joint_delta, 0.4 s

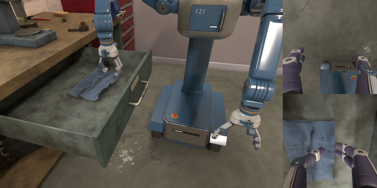R joints 154 54 113 114 51 115, 446 -406 677, 0 0 -100, 2 100 0, 25, tips 0 -22 144, 12 20 146, -12 20 146. L joints 113 -7 82 6 -26 92, 589 176 539, 5 -1 -100, 1 -100 1, 126, tips 0 75 145, 12 -74 147, -12 -74 147. Torso joints 484. Camera 1103 -30 1085, -76 -26 -59, -30 95 -3

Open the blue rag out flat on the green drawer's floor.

R464501502484467523507t500497502i500504501m500504501 L500500500500500500500
